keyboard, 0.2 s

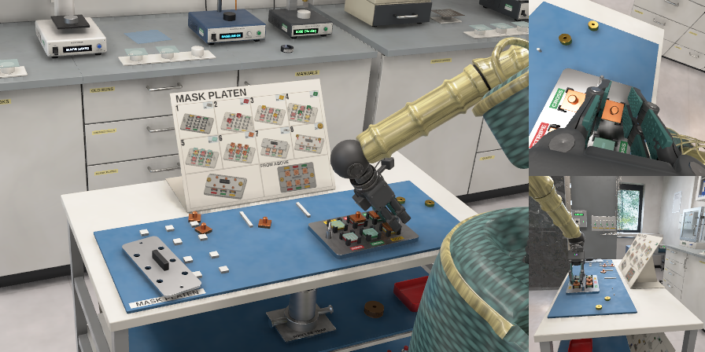R 362 899 1557, 58 77 28, 43 0 -90, 29. Camera 963, 3 46 89, 100 -6 0

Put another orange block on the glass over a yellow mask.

> f1 z10
